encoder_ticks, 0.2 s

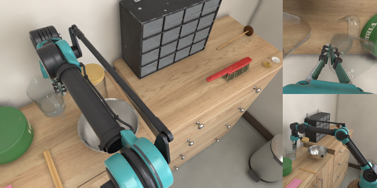R joints -3 43 92 5 89 13, 1012 24 95, 1 8 -100, 17 98 8, 5. Camera 420 47 785, 48 -34 -81, -54 -84 4
2012,2539,3094,2100,3060,2193,5

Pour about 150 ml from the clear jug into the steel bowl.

2012,2539,3094,2100,3060,2193,0
